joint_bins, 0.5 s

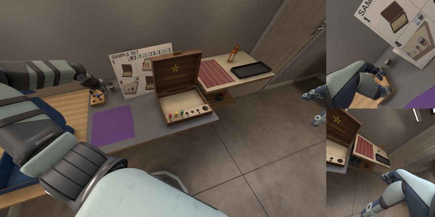R joints 160 52 56 110 77 -17 -35, 458 -276 383, -1 0 -100, 100 0 -1, 81, tips 13 -10 103, 18 89 104, 3 90 105, -11 90 102. L joints 170 62 -18 105 39 14 -24, 419 560 129, -1 -1 -100, -70 -71 1, 28, tips 12 -19 104, 20 -59 106, 5 -59 105, -9 -34 55. Torso joints 787. Base. Head 24 55. Camera 119 31 649, 52 23 -82, 41 -91 0

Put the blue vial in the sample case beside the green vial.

128 128 128 129 128 128 128 255 128 128 128 128 128 128 128 128 128 128 128 128 87 111 99 87 72 100 142 87 128 128 128 128 128 128 128 128 128 128 128 128 129 128 128 128 128 128
